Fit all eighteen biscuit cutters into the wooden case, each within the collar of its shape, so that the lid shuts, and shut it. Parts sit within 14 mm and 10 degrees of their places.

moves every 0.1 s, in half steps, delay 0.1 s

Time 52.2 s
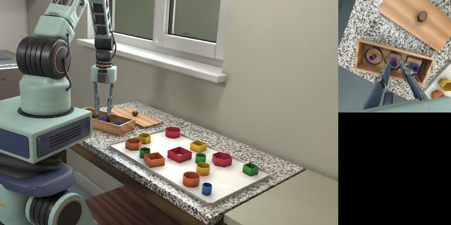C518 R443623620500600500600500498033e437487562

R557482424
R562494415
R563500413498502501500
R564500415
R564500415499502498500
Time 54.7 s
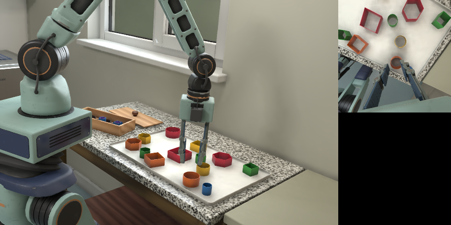C518 R528621503499600500599501489039e475480497

R547520435
R536526452
R522524474
R509516492
hold
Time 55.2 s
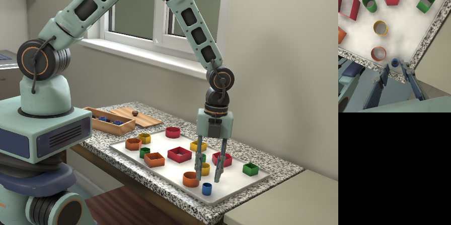C518 R536626492499600500599501488039e482486491

hold
hold
R500500500500502500500
hold
hold
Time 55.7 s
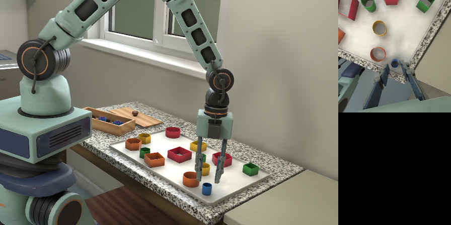C518 R536627492500600500599500488039e482487491

R499512498
R499524498
R499528498
R502526499
R500516500
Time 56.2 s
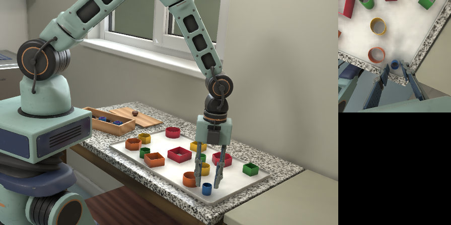C518 R536631492500600500599500488039e484489491

hold
hold
hold
R500500500502500499485
hold
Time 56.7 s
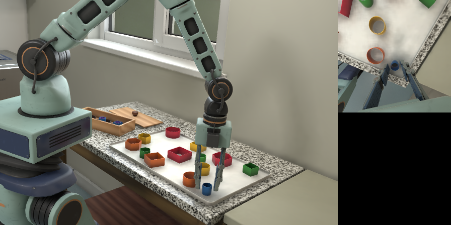C518 R536633492500600500599500488038e485490491

R502500499500500500500
hold
R500496500
R500476500500500500494
R497452503
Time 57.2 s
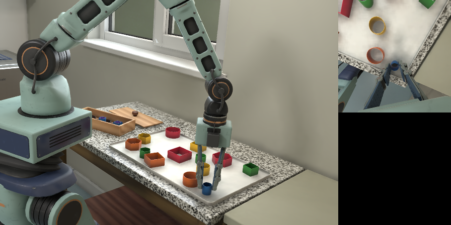C518 R536632492500600500599500488028e485490491

R489434512500496500500
R478432526500492500500
R457450551500492503500
R441474573500492503500
R434490584500492500500
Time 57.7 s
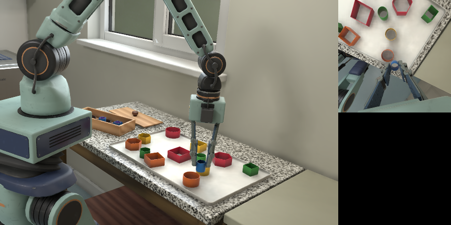C518 R529617500500600500600500492028e474480494

R431498586500492500500
R431500583501492502500
R433500582500492503500
R431500583501494502500
R433502585500494500500
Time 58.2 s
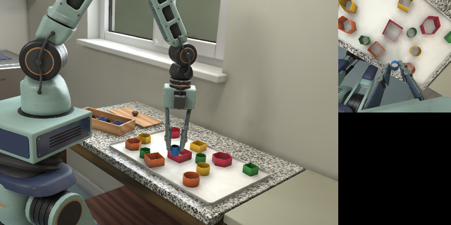C518 R511616523500600499600500500028e465473506

R431502583501492502500
R433500582501492502500
R431500583501492502500
R433500585501492502500
R434500584500492500500
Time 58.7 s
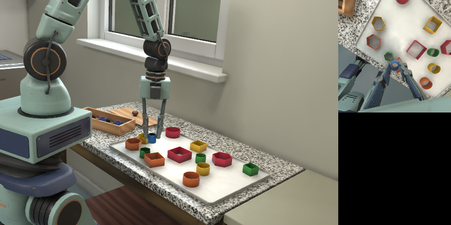C518 R492616547500600500600500507028e457471517

R433500582500492500500
R431500583501492502500
R433500585501492502500
R433500585501492502500
R431500583501492502500
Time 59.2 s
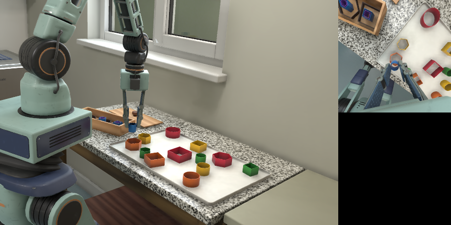C518 R474616570500600499599500514028e451471529

R431500583501492502500
R433500585501494502500
R433500585500494500500
R433500585500492500500
R431500583501492502500
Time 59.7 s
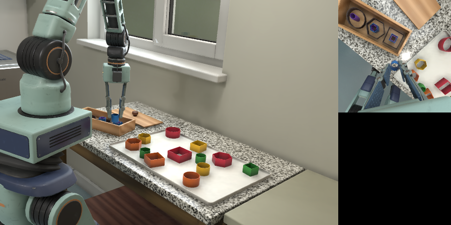C518 R455616593500600499598500521028e445475541

R433500582503492500500
R431500586503492500500
R433500585501492502500
R434500584501492502500
R433502582501492502500
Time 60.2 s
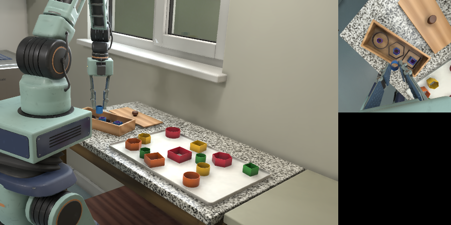C518 R437616616500600499596500528028e439481555

R439508574
R449512564502496499500
R468518545
R485520526
R497516513501500502500
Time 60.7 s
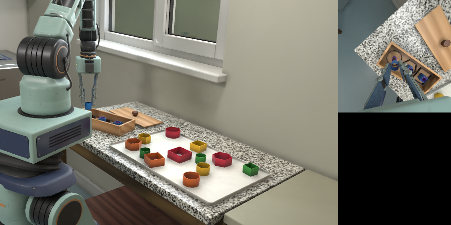C518 R424620633501600499595500532028e432491567

R499508506
hold
hold
hold
R499508498
R497516497
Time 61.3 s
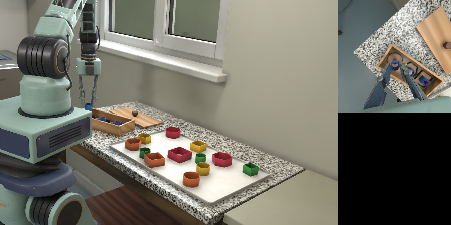C518 R423621634500600500595500532028e432493569

R497520497
R500518500
R500522500
R500528500
R500532500
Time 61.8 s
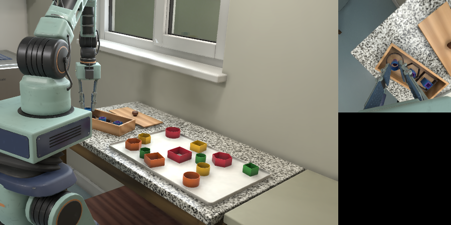C518 R423627634500600500595500532028e432496572

R500528500
R500516500
hold
R500500500500502500500
hold
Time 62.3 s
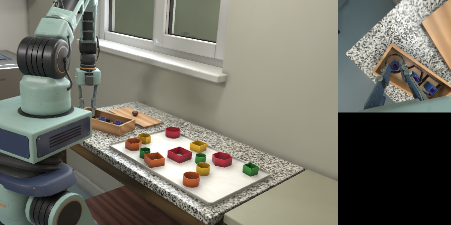C518 R423632634500600500595500532028e432498573

hold
R500500500500500500510
R500500500500500500505
hold
hold
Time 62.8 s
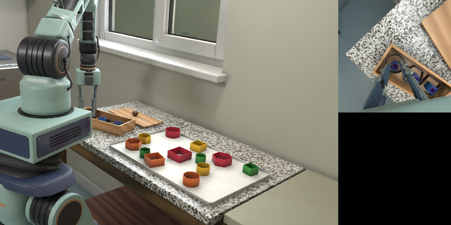C518 R423632634500600500595500532036e432498573

R500496500
R502476499
R503454495
R519448476500504500500
R538458452500506500514
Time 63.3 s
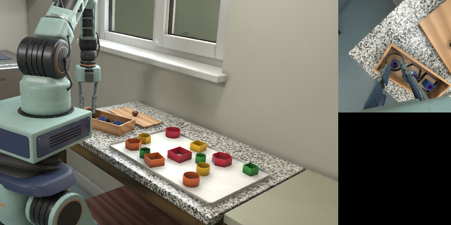C518 R424625633500600500595500531033e433493569

R555476431500508500500
R563490419500508500500
R566498414500508500500
R566500414497508500500
R569500414497508500500
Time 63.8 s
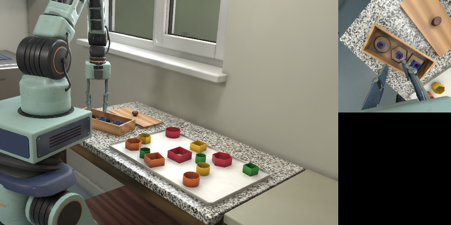C518 R438621615500600501597500525047e438483557

R569500414499508498500
R568500412500510500500
R566502414498510501500
R567502415497508500500
R567500415499508498500
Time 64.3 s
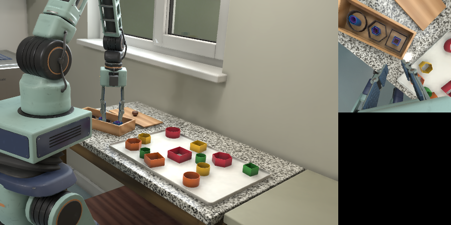C518 R456621591500600501599500516047e446476544

R567500415499508498500
R569500414499508498500
R567500415500508500500
R566500416500510500500
R563508419497510500500
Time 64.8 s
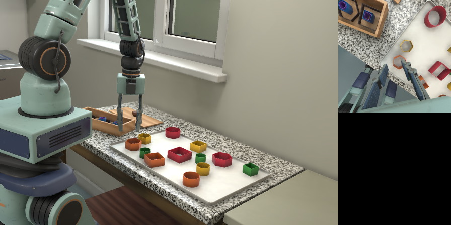C518 R474621567500600501600500509047e453473531

R558518429497508500500
R543526446499506498500
R530526462499506498500
R514518483
R506510498
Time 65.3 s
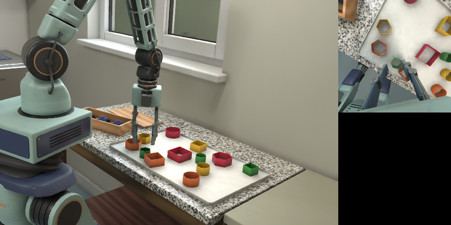C518 R488626549500600500600500501047e463476524

hold
hold
hold
R500512503
R500524503
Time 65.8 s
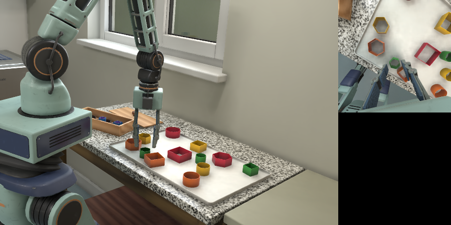C518 R488627549500600500600500501047e463476525

R501528502
R502522499
R500512500
hold
R500500500
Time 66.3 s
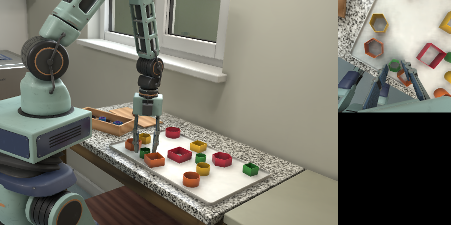C518 R488633550500600500600500501047e467480529

hold
R500500500500498500485
hold
hold
hold
R500496500
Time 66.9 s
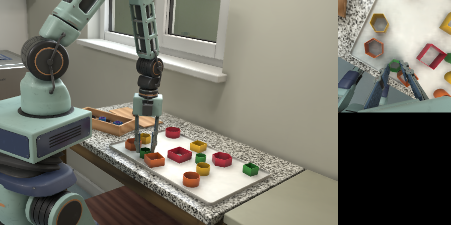C518 R488633550500600500600500502035e467480529

R500476500
R498452501500500500495
R489436512
R479432528500502500500
R462450555
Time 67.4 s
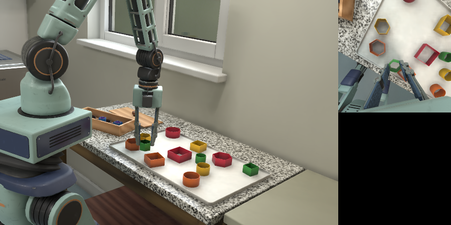C518 R488624551500600500600500502035e460474524

R448474578
R439490592
R438498594501502502500
R436500592
R438502591501502502500
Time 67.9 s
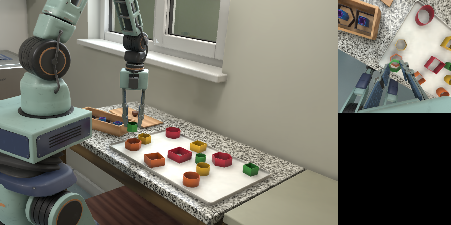C518 R474616571501600499600499500035e450472531

R438500591
R438500591
R438500591501502502500
R438500594
R439502592
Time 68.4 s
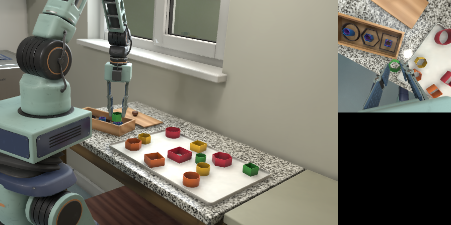C518 R457616597500600499600500499035e444476545

R439502590
R444506580502502499500
R454512570
R473518549
R491520526501500502500
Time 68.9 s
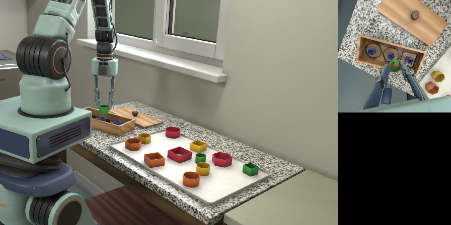C518 R442618620501600499600499498035e438484559

R499516511
R500510503
hold
hold
hold
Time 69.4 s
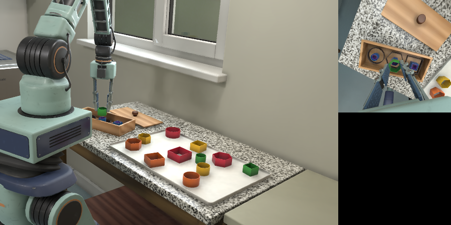C518 R440621623500600500600500498035e438488562

hold
R501510502
R500522503
R500534503
R500538500
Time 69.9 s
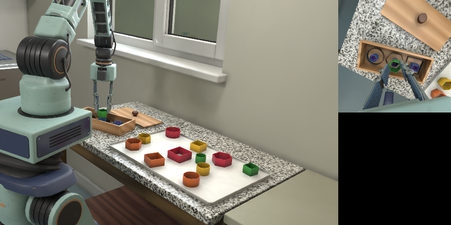C518 R441624624500600500600500498035e438489564

R500536500
R500530500
R500518500
hold
hold
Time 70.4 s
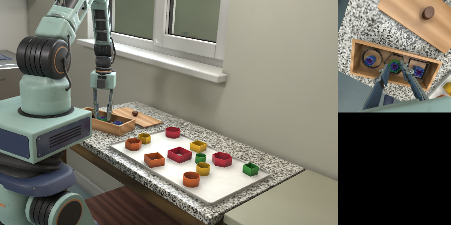C518 R441632624500600500600500498035e439494568

R500500500500500500510
R500500500500500500505
hold
hold
hold
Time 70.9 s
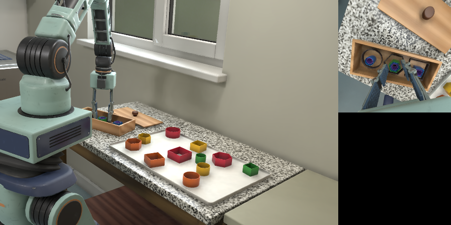C518 R440632624500600500600500498045e439494568

hold
R500496500
R500476500
R505454496
R525450480
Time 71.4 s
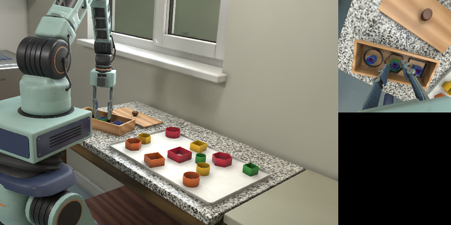C518 R441628624500600500600500498040e439492567

R548458460500500500506
R566474445
R575490437
R578498435
R580500433e546486459
